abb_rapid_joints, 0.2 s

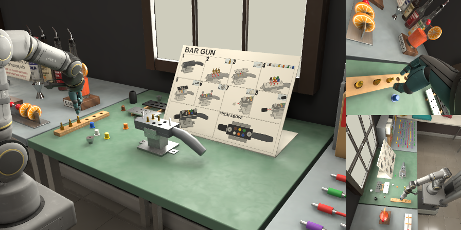R joints 3 0 23 117 28 32 -45, 435 194 849, 0 -1 -100, 71 71 0, 15, tips 12 20 105, 13 59 106, 5 37 62. Torso joints 366. Base. Camera -268 -822 1284, 72 59 -37, 62 -78 -5
MoveAbsJ [3.1,0.4,22.8,116.7,28.2,32.1,-45.4], vmax, fine, tool0;
g_MoveTo 14.7;
Set_thumb [12.4,20.4,104.7];
Set_index [12.8,58.8,105.5];
Set_middle [5.3,36.7,62.2];
Set_torso [365.8];
Set_base [0.0,0.0,0.0];

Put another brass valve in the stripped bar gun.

MoveAbsJ [2.4,1.2,23.5,117.0,27.9,30.3,-44.4], vmax, fine, tool0;
g_MoveTo 15.0;
Set_thumb [12.6,21.0,104.7];
Set_index [13.0,59.6,105.5];
Set_middle [5.3,36.8,61.9];
Set_base [0.2,-0.2,0.0];
